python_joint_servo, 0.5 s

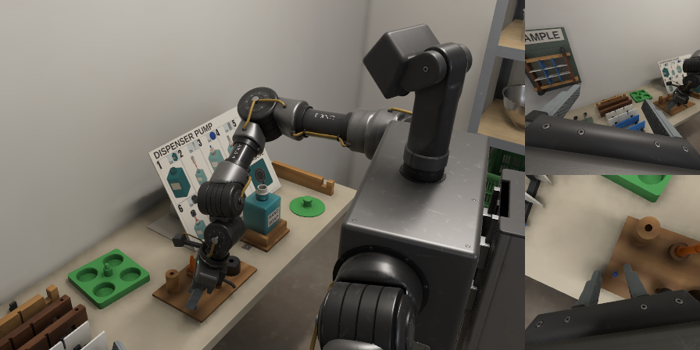R joints 88 15 -119 106 -51 -31 -26, 519 -81 829, 36 15 -92, 37 -93 0, 40. L joints -12 47 55 139 -59 9 -116, 423 391 1167, 83 -56 -7, -54 -76 -36, 110. Torso joints 755. Camera 14 769 1758, 31 -80 -52, -93 -37 1
right.servo_j([1.533, 0.253, -2.084, 1.846, -0.898, -0.538, -0.453])
right.gripper.move(0.040)
left.servo_j([-0.205, 0.827, 0.957, 2.420, -1.032, 0.149, -2.032])
left.gripper.move(0.110)
torso.move(0.755)

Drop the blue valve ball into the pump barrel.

right.servo_j([1.502, 0.256, -2.094, 1.817, -0.868, -0.551, -0.490])
right.gripper.move(0.034)
